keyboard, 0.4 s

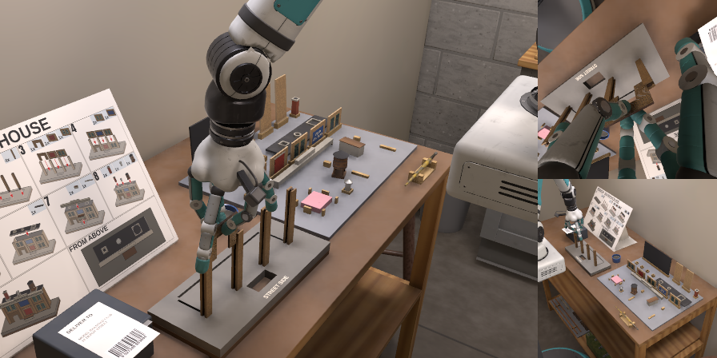R -46 519 775, -8 99 7, -85 -10 52, 1, tips 0 -7 146, 89 -29 145, 6 7 147, -6 7 148, -89 -29 145. Base. Camera 690, 2 49 87, 100 -4 0

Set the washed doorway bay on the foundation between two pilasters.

> a1 f57 s1 x1 middle -1 1 0
